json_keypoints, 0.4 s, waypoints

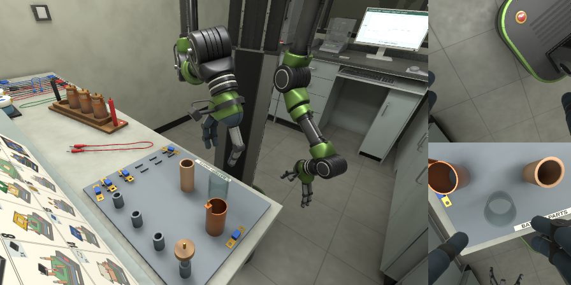R 496 76 1023, 0 0 -100, -58 -82 0, 65, tips 0 -42 146, 12 41 147, -12 40 146. L 167 316 673, -11 -10 -99, -69 -71 15, 126, tips 0 75 145, 12 -74 147, -12 -74 147. Base. Camera 912 194 1337, -79 -26 -56, -35 93 6
{"right": {"points": [495.6, 76.0, 1142.9, 520.4, 110.5, 1022.8, 471.4, 40.9, 1022.9], "thumb": [0.0, -41.7, 145.7], "index": [11.5, 40.6, 146.8], "middle": [-11.5, 40.4, 146.5]}, "left": {"points": [179.9, 327.8, 792.2, 115.9, 264.5, 684.3, 217.2, 367.6, 662.7], "thumb": [0.0, 75.2, 145.4], "index": [11.5, -74.1, 146.5], "middle": [-11.5, -74.1, 146.5]}, "base": [0.0, 0.0, 0.000]}

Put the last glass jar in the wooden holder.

{"right": {"points": [495.4, 77.2, 1083.6, 520.2, 111.7, 963.6, 471.2, 42.0, 963.6], "thumb": [0.0, -42.0, 145.7], "index": [11.5, 40.9, 146.8], "middle": [-11.5, 40.8, 146.5]}, "left": {"points": [179.8, 327.7, 792.1, 115.9, 264.6, 684.1, 217.2, 367.7, 662.8]}, "base": [0.0, 0.1, 0.000]}
